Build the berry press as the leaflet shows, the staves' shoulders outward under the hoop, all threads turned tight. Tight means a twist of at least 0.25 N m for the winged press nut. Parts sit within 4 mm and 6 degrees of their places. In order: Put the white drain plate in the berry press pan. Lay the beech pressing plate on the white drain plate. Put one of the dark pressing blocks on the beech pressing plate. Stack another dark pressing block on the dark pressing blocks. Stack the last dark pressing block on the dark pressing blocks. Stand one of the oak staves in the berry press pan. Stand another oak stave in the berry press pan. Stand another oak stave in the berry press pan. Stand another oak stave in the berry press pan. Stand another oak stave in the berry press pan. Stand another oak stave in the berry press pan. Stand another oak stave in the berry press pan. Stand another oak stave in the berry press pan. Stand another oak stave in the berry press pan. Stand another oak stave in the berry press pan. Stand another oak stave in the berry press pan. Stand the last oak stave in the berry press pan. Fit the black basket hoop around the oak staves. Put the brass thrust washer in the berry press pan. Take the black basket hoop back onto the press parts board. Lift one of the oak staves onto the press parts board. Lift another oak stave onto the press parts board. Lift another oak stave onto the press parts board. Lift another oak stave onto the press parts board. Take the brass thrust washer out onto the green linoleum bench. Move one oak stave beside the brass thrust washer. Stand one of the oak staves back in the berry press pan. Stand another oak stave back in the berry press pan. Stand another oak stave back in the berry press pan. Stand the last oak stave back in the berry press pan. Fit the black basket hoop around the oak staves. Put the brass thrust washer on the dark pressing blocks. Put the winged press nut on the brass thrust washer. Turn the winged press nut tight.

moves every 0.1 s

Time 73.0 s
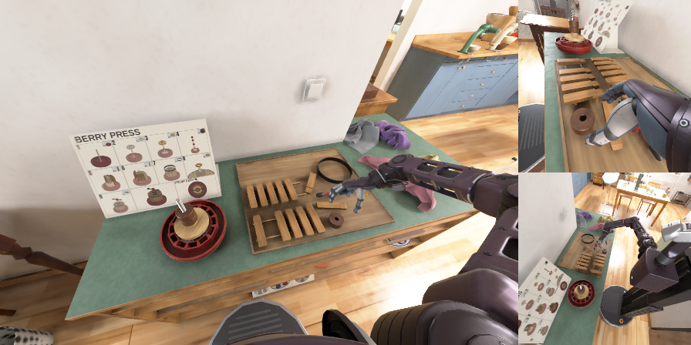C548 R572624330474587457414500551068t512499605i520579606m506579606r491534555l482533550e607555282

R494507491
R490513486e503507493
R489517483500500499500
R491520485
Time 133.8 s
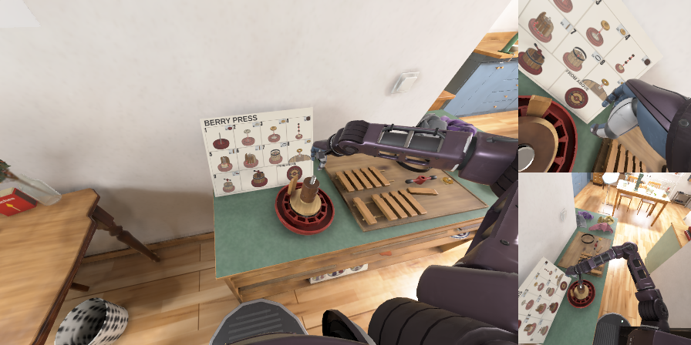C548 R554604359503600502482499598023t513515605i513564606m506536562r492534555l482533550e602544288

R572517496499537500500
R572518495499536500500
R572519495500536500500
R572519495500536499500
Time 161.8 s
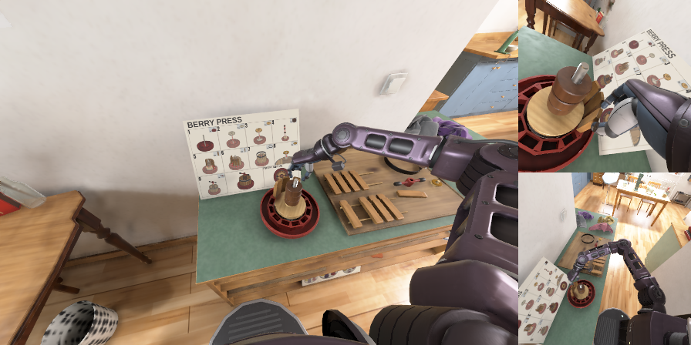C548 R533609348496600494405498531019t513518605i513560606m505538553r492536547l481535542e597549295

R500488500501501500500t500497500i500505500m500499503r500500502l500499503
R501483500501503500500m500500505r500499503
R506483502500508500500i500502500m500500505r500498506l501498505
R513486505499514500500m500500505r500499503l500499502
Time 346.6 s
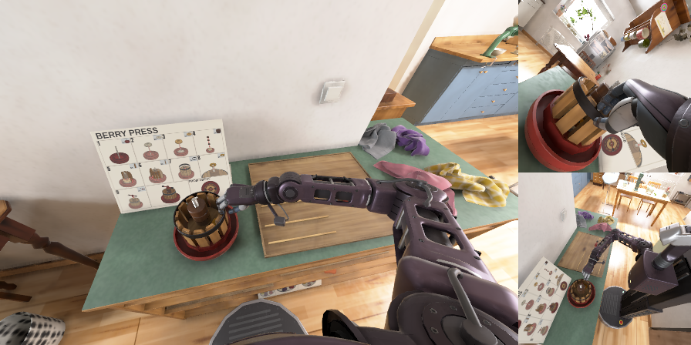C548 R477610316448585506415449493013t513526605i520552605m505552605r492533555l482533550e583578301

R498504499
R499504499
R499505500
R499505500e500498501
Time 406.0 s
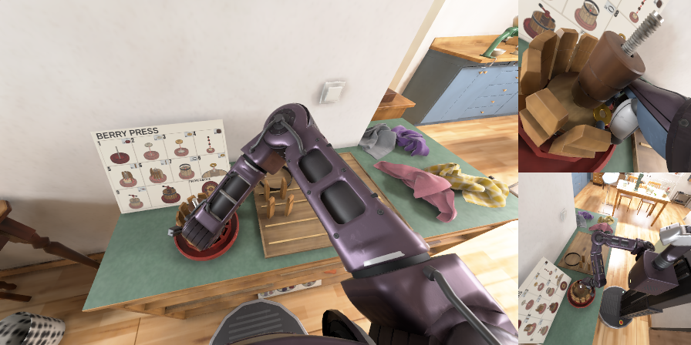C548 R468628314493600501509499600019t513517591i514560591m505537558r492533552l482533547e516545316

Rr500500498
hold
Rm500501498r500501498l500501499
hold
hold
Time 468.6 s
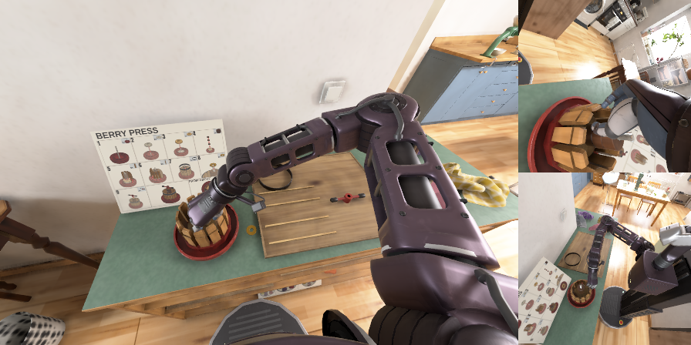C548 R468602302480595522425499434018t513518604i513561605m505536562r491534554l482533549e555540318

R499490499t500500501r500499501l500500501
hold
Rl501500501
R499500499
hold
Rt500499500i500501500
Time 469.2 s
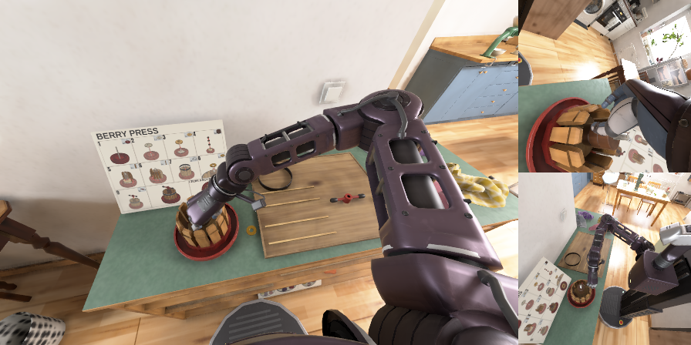C548 R468600302480595522425499434018t512518605i513561605m505536562r491534556l482533550e555539318

Rt500493501i501508501m499500509l500499500
Rt500483501i501517501m498512529
Rt500476499i504521500m499532539
Rt500479497i504517498m499549531
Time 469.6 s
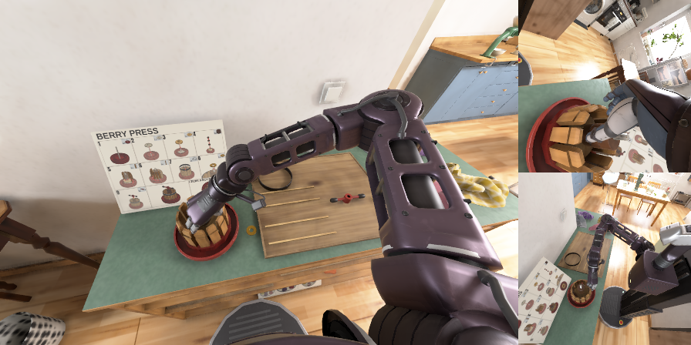C548 R468600302480595522425499434057t512498605i515581606m504555599r491533556l482532550e555539318

Ri506512498m502541514
hold
Rm501509500
Rm500504500
hold
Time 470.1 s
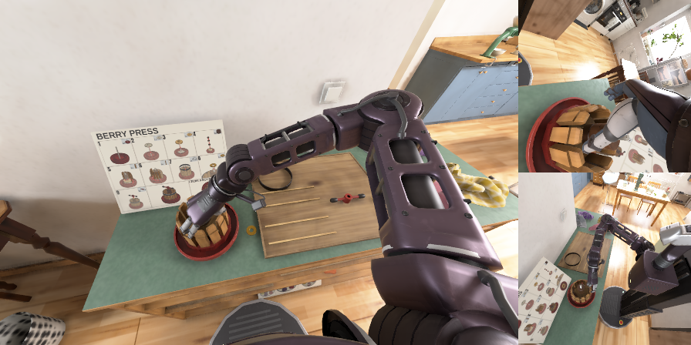C548 R468600302480595522425499434081t512490603i520589604m505590606r491533555l482532550e555539318

hold
hold
R504501502499504501500t500507501i500494501m500495499
R510503506498509501500t500517501i500484501m500488499
R520505512496517502500t500516501i500485501
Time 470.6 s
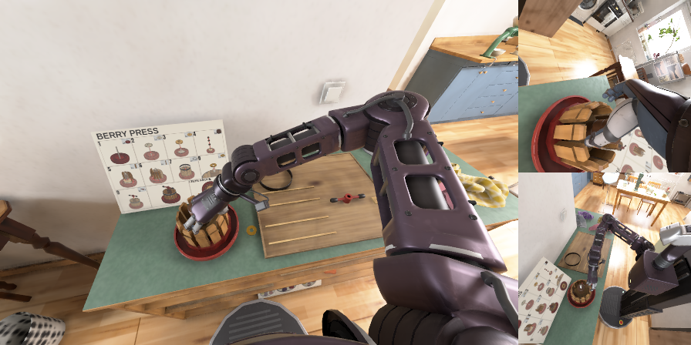C548 R470601304480596522420497440066t512501604i520578605m505581605r491533555l482532550e558539318

R528507516494523503500t500513500i500488500m500488500
R537509521492530506500t500514500i500488500m500488500
R542511524491535507500t500514500i500488500m500488500
R546512526492538509500t500506500i500488500m500488500
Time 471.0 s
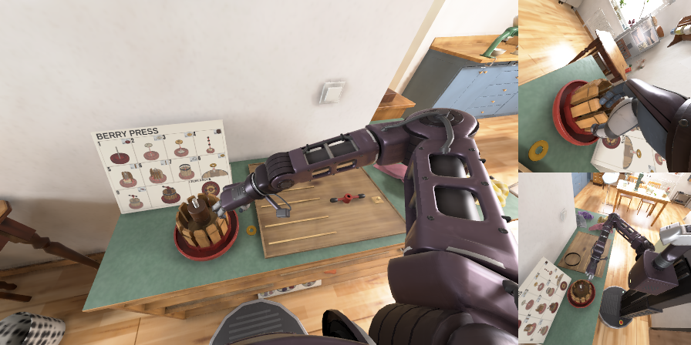C548 R485605312481596519404485478035t512517604i520563605m505567605r491533555l482532550e575543312

R545512526493538509500t500503500i500495500m500489500
R542513528495538510500t500502500i500496500m500495500
R539513531496538510500t500503500m500496500
R536513536498539511500t501500500m500499500
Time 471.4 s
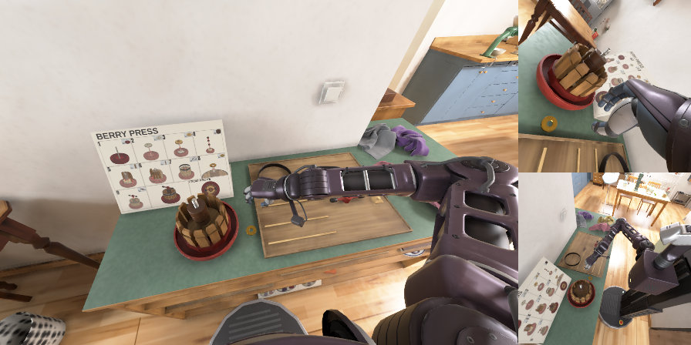C548 R501610324479595522408473529026t512519604i520558605m505559605r491533555l482532550e594558298

R533512540500540512500t501505499i499497499m500496499r500500499l500500499
R529512543502540512500t500502500i500499500m500499500r500501500l500501500
R526513544503540511500t500506499i500497499m500498499r500501499l500501499
R524515544505539510500t500499501i500502501m500501501r500500501l500500501e495528496
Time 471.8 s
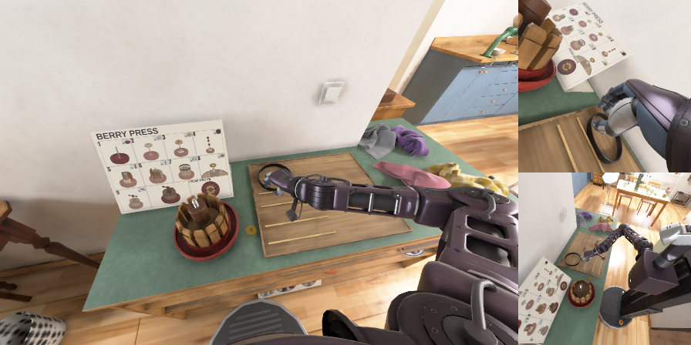C548 R512615341479591535440460569020t513523604i520555605m505556604r491534555l482533549e599570290

R522518541506537510500i500502500e488529501
R518522535506532508500
R514524528505526506500t500499500
R509522519504517504500
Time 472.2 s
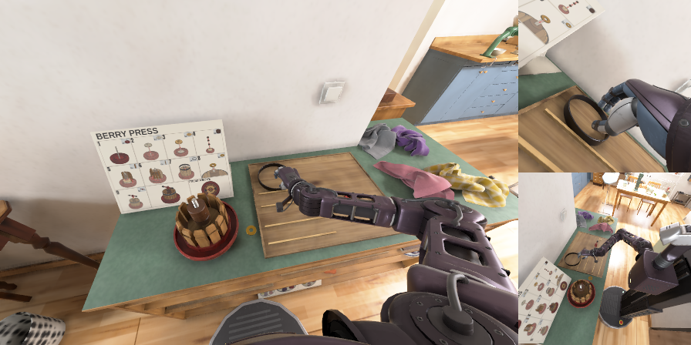C548 R520622355487587548476450583024t513521605i520558605m505558605r491534556l482533550e594580290

R504518511503511502500
R500511504
hold
hold
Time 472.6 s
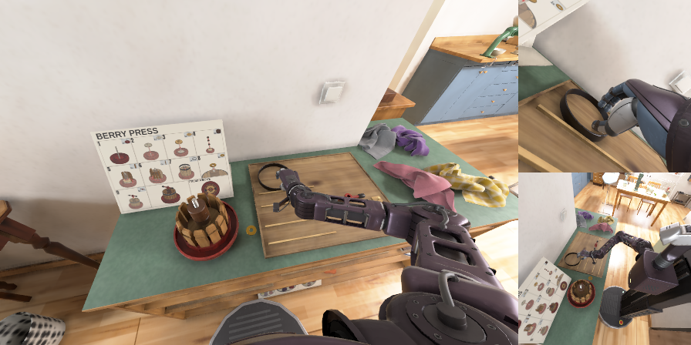C548 R521626357489586550482449584024t513521605i520558605m505558606r491534556l482533550e592585290

hold
R499507500
R500514500
R500522499
R500525499
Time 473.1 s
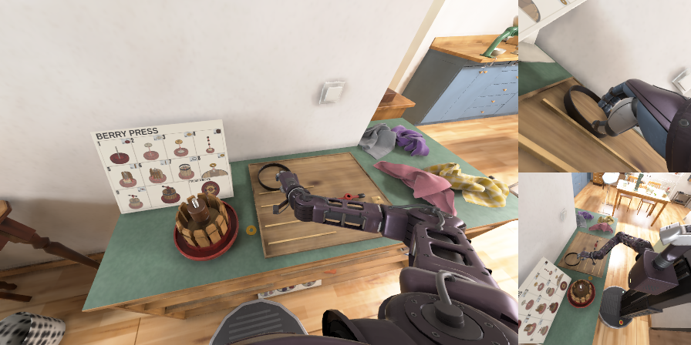C548 R521631357489586550482449584024t513521605i520558605m505558606r491534556l482533550e591587289

R499522499
R499514500e497504500
R499506500
hold
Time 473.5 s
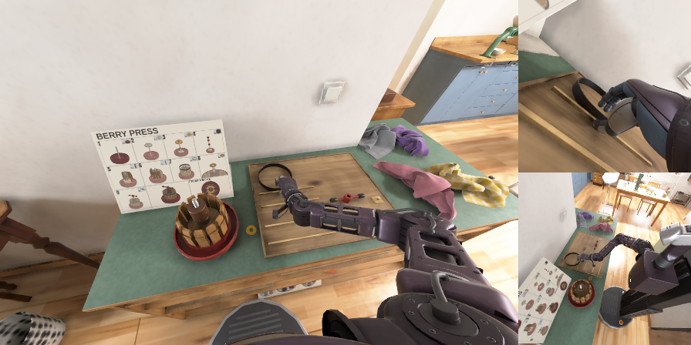C548 R521637357489586550482448584022t513523604i520558605m505558606r491534556l482533550e589589289

R500502500500500499500
Rt500503500i500496500m500494499
hold
Ri500496500m500495500
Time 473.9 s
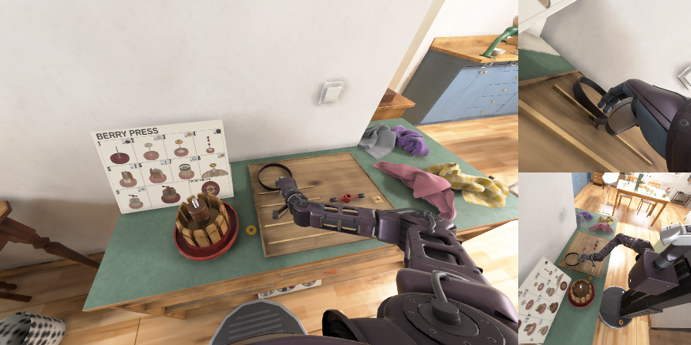C548 R521637357489586550481449584016t513525604i520555605m505553605r491534556l482533550e589589289

Rt499497500i500496500m500496500
Ri500496500m500496500
Ri500496500m500495500
Ri500495500m500496500
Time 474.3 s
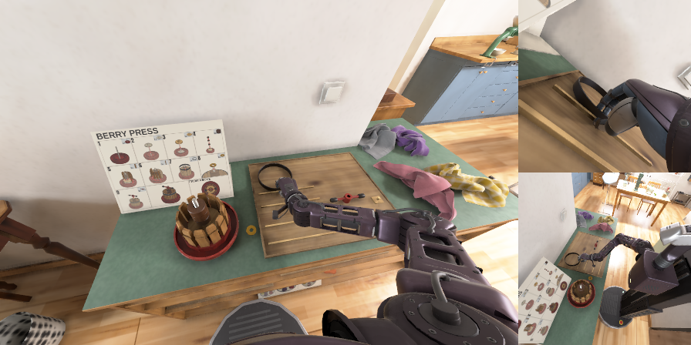C548 R521637357489586550481449584012t513525603i520550605m505548605r491534556l482533550e589589289

Ri500495500m500496500
Ri500495500m500495500
Ri500495500m500500499
Rt500502500i499498499m500498499r500500499
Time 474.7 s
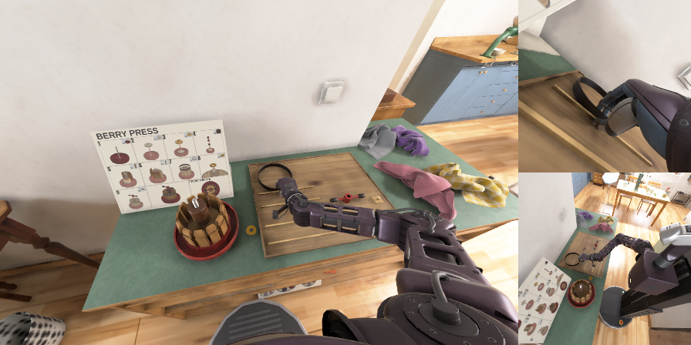C548 R521637357489586550481448584009t513524604i521546606m505545606r491534556l482533550e589589289

Rt501513497i498494497m499494496r500500498l501500498
Rt502523492i497489495m499488494r500500497
Rt503528487i497485493m499485491l501500498
Rr500500498l501500498
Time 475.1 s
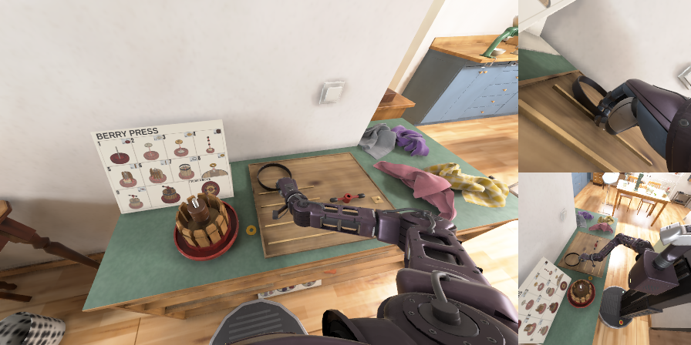C548 R521637357489586550481449584003t513529603i521545605m505545605r492533553l482533548e589589289

Rt503526488i496484493m498483491r500500498l501500498
Rr500500498
Rr500500498l500500498
Rt504526487r500500498l500500498
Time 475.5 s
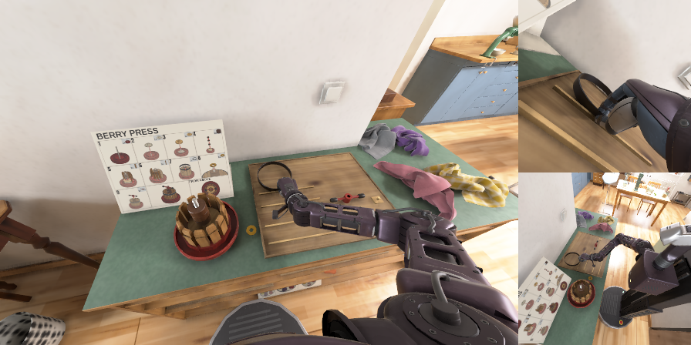C548 R521637357489586550481449584001t513530603i517544605m506544605r492533551l483533547e589589289

Rr500500498
R500500500r500501498l500501498
R500496500t503526487m498485490r500501498
R499489500
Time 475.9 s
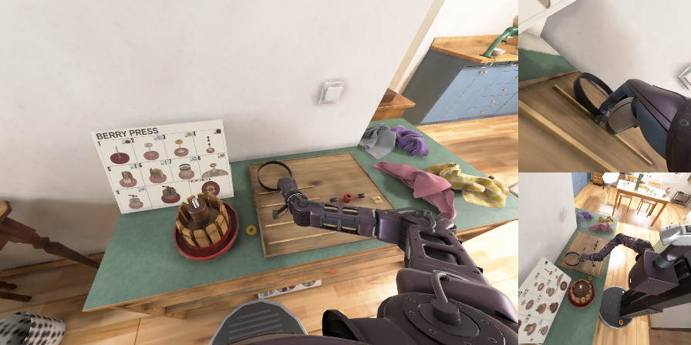C548 R521637357489586550481449584001t513530603i516543605m506543605r492534549l482534544e589589289

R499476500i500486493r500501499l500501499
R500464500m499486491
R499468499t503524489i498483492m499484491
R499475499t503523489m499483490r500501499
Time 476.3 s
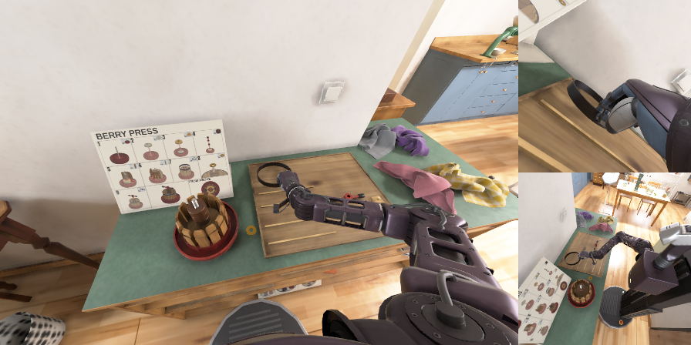C548 R521627357490586550481449584000t513534602i520543605m505544606r492535548l482535543e591585290

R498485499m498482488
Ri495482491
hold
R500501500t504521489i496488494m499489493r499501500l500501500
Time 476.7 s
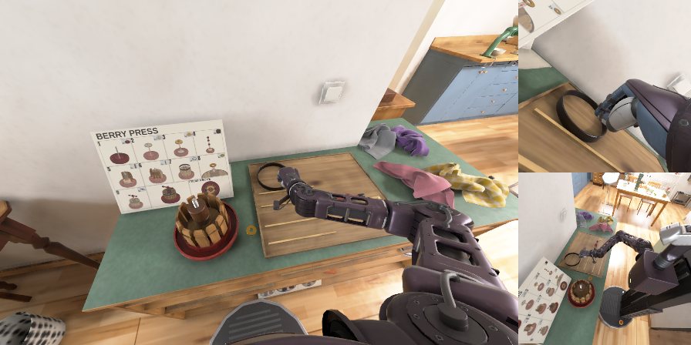C548 R521623357489586550481449584000t512537601i519539604m505538603r492535547l482535543e592583290

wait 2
Rt504521489
hold
Rt503519490i496489494m499490493
R498502500t502509496i498498498m500498497r500499502l500500501
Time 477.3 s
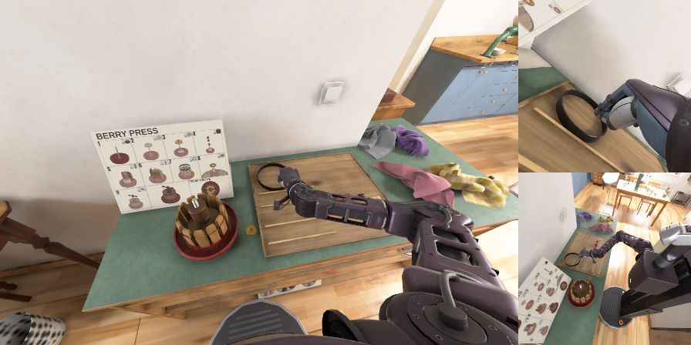C548 R521624357489586550481449584000t513539601i520539604m505538604r491536547l482536543e592584290

R497504500t500491501i501510501m500512501r501497504l501498504
R497506500t499481503i503516502m500519503r500498507
R497505499t499481503i502513501m500515502l500499503
R498503499500500501500i500510500m500509501r500500503
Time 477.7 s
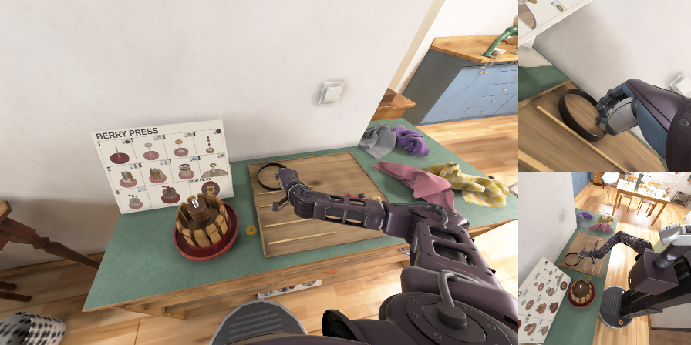C548 R521626357489586550481449584017t512525604i522553606m505555606r491534553l482534547e591585290

Rr500500502l500500501
R499499500500500500500l500500501
Rt501500501i499501500l500500501
Ri499500500l500500501
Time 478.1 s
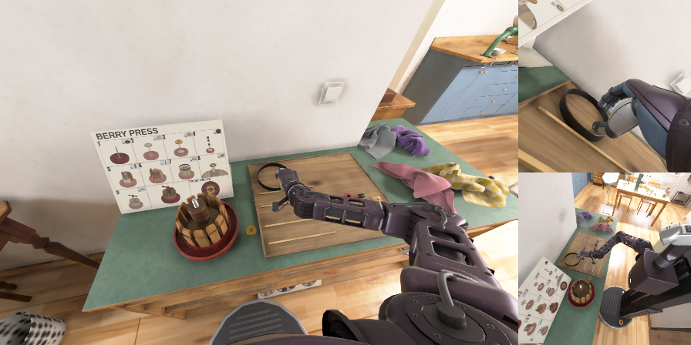C548 R520626357489586550481449584025t512520604i521558605m505558606r491534555l482534548e591585290

R499500499
R499505499
R499512499l501500501
R500520500
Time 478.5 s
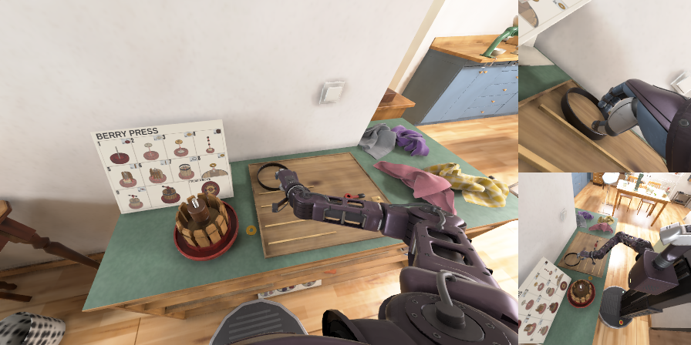C548 R520628357489586550481449584025t513521605i520558605m505558606r491534555l482534549e591586290

R500525500
R500524500l500499501
R499517499
R499509499
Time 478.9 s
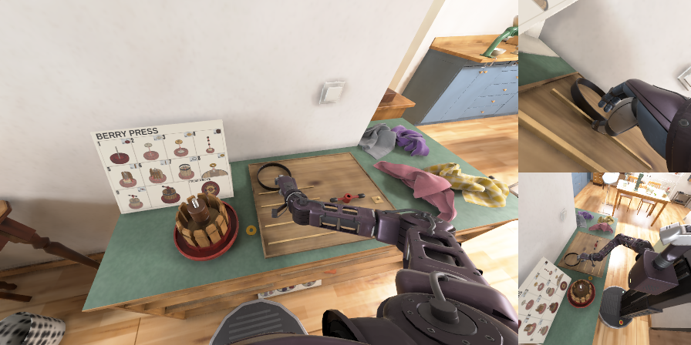C548 R521637357489586550481449584024t513521605i520558605m505558606r491534555l482533550e589590288

hold
Rt500499500
Ri500497500m500497499
Ri500494500m500494499
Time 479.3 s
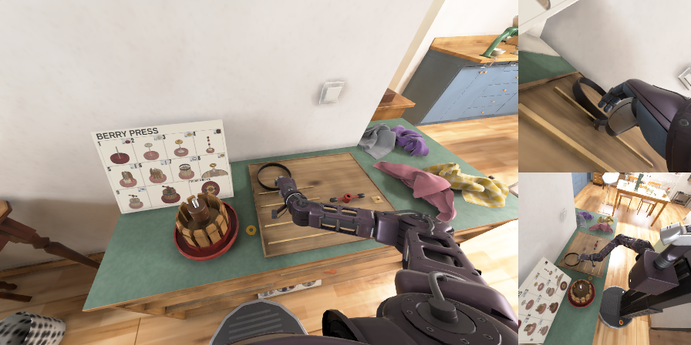C548 R520637357489586550481449584020t512523604i520556606m505556605r491534555l482533550e589591289

hold
Ri500494499m501495500
Ri500494500m501496501
Ri500495500m500496500
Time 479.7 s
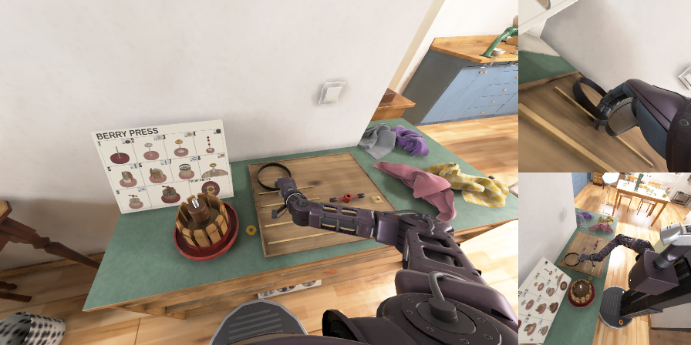C548 R520637357489586550481449584014t512523604i520549606m506550606r491534555l482533550e589591289

Ri500495500m500495500
Ri500499500m500494500
Rm500495500
Rt501502500i500498499m500499499
Rt501511498i499493498m499496497r500500499l500500499
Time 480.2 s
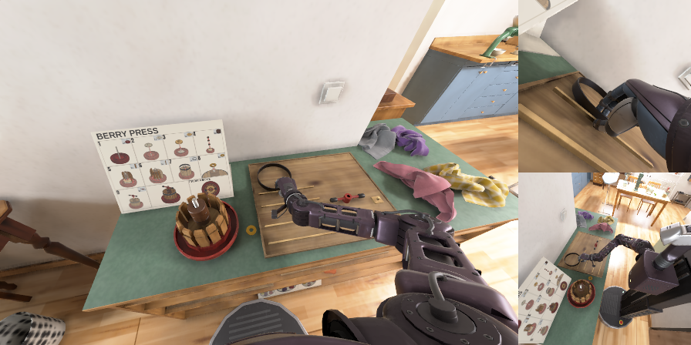C548 R520637357489586550481449584010t512523604i520547605m506545606r491534555l482533550e589591289

Rt503521493i498488495m499491494r500500497l501500498
Rt504530487i496485493m499486492
Rm499486492l501500498
Rt504528487i494485493m499485491r500500498l501500498
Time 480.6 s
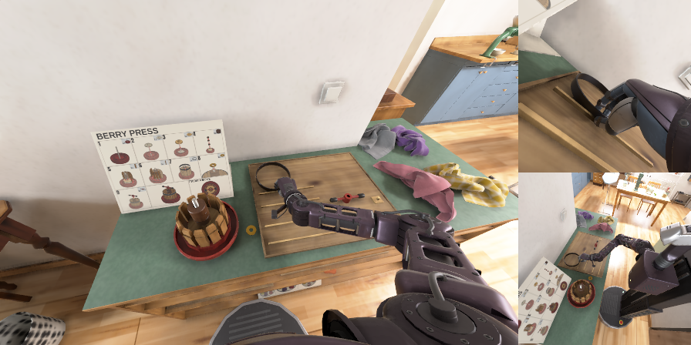C548 R520637357489586550482449584003t513528603i523542604m504544605r492534553l482533548e589591289

R499501501i493488494r500500498
Rm500488493r500500498l500500498
Rt505529486i496487495m499486493r500500498l500500498
Ri498486494r500500498
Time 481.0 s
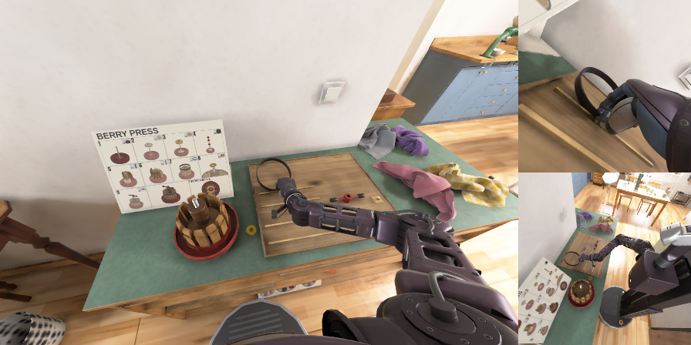C548 R520637357489586550481449584000t512529603i518542604m505542604r492533551l482533546e589591289

Rm499485491r500500498l500501498
Rt504529486r500501498
R499498501
R500492501l500501499
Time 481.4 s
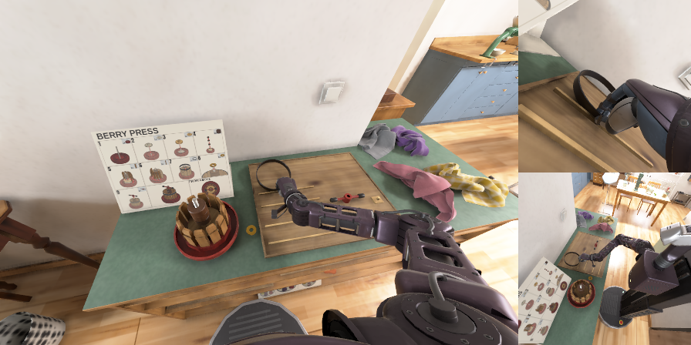C548 R520637357489586550481449584001t512529603i519542605m505543605r492534548l482534544e589591289

R500481501r500501499e505489504
R500468501i497485493e508483505
R499467499i496483491m499484490r500501499e507483505
R499472499t503525488i495480490m498482489
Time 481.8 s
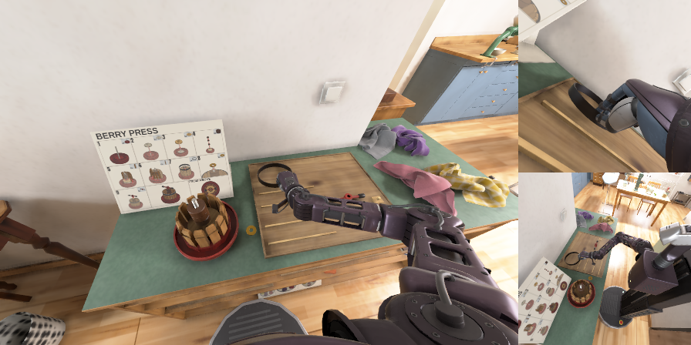C548 R520628357489586550481449584000t513533603i519543606m505543606r492535547l482535543e591586290

R499483500
R499492500
Rt504526488m497481487r499501500
R499498499
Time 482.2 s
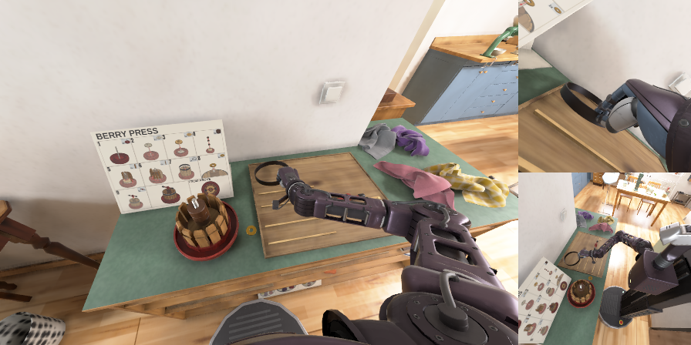C548 R521624357489586550481449584000t512532603i520541605m506543607r492535547l482535543e592584290

hold
R499499499501500500500
R499503501t506526487m497480486
R498508503
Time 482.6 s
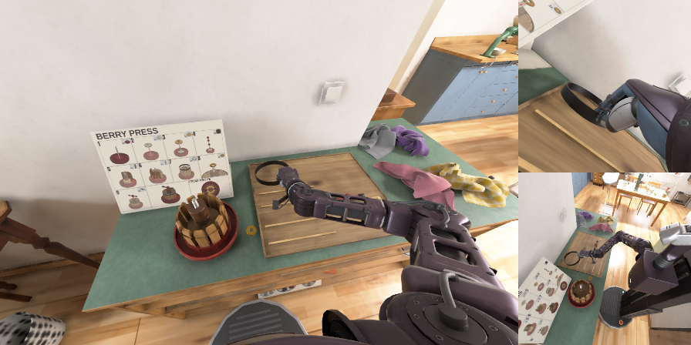C548 R520624357489586550481449584000t512532603i520541605m506543607r491536547l482535543e591584290

R498513505
R498517506
R499518505
R499517503
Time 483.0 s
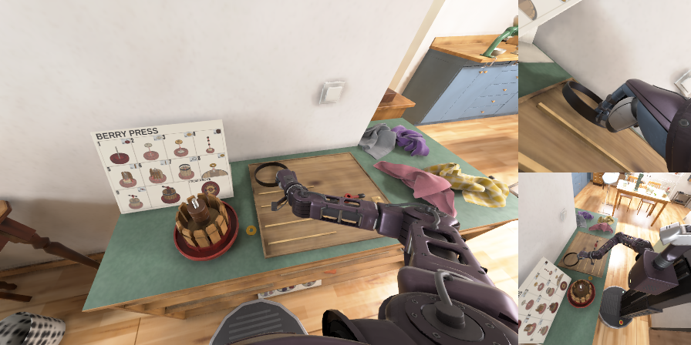C548 R520630360489586550481449584000t512532603i520541605m506543607r491536547l482535543e589587291

R499515500
R499513499
R499509499
R499506499t504518493i496488494m498486491
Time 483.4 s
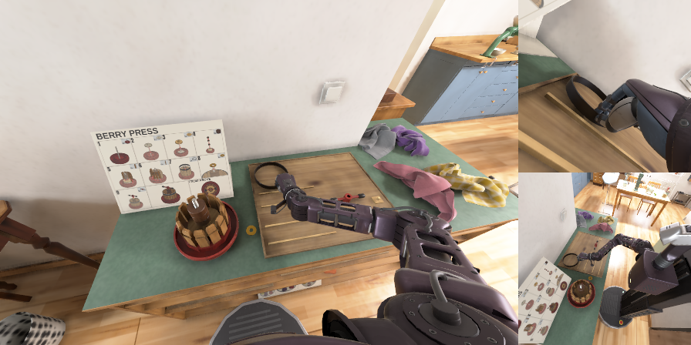C548 R520636360489586550481449584000t513532603i520541605m506542606r491536547l482535543e588590290

Rt501504499i499497499m500497498
Rt500499500i500502501m500502500
Rt500497500i500504501m500504500
Rt500494500i500507500m500508499r500500501l500500501
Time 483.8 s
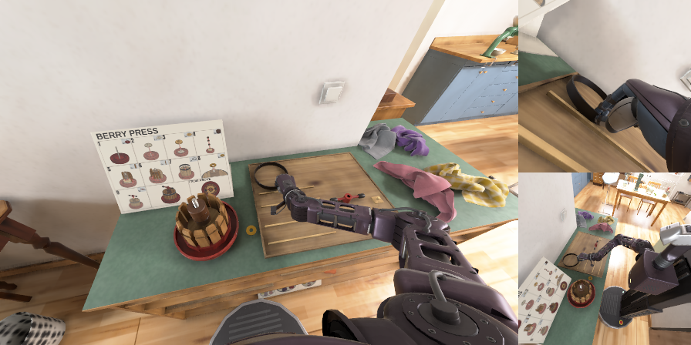C548 R520636360489586550481448584002t512530604i520543606m506545607r491536547l482535543e587591290

Rt500490500i501512499m500512498
Rt500492500i500511499m499508499r500498505l500499504
Rt500494501i500506500m499503500r500499503l500499503
Rt500494502r501498504
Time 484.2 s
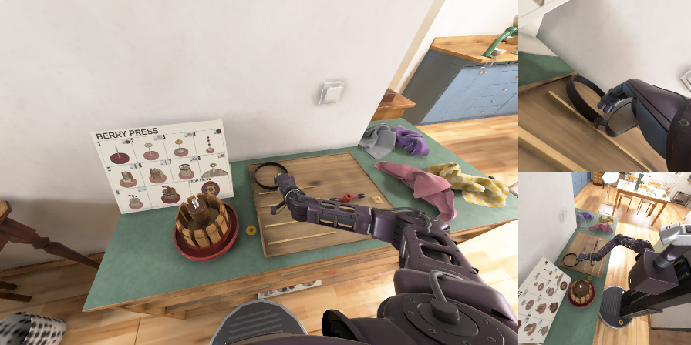C548 R520636360489586551481448584016t513525603i520554605m505555605r491535550l481534546e587591290

R500501499t500493502m500499500r501499503l501499503
hold
Rt500492502r500500503l501499503
Rr500500501
Rt500491502r499500501l500500501
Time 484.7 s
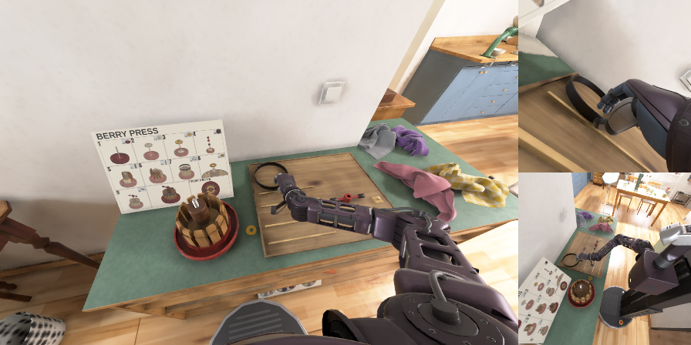C548 R520636360489586551481448584016t513525604i520554606m505554605r492533555l482532550e588590290

R499498499
R499494499t500490501
R499488499t499490501
R500484499e505490503
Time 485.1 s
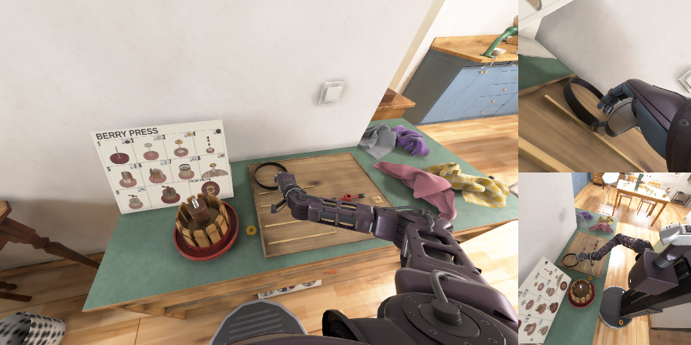C548 R520633360489586550481448584025t512517605i520554606m505554605r491533555l482533550e588590290

R499482499t500499500
R499484500t500508500
R499490500t500509499
Rt500507499
